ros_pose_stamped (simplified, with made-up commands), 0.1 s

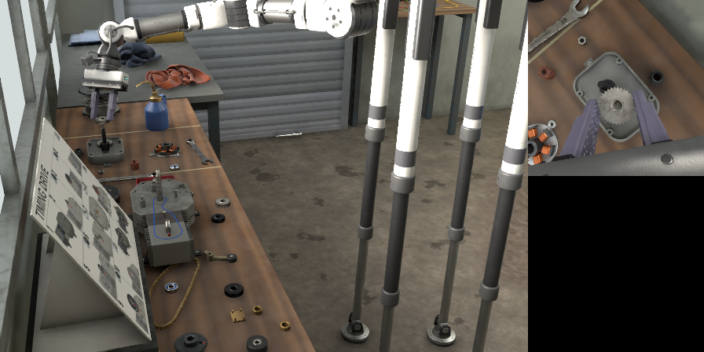R 881 -107 109, 12 45 -88, 97 -25 1, 36. Base. Camera 491 1485 690, -3 -90 -43, -100 3 0
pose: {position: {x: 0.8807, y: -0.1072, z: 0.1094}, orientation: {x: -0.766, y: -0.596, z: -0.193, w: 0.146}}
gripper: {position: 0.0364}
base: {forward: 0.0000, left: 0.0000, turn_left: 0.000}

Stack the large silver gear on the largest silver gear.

pose: {position: {x: 0.8797, y: -0.1072, z: 0.1064}, orientation: {x: -0.766, y: -0.596, z: -0.193, w: 0.146}}
gripper: {position: 0.0003}
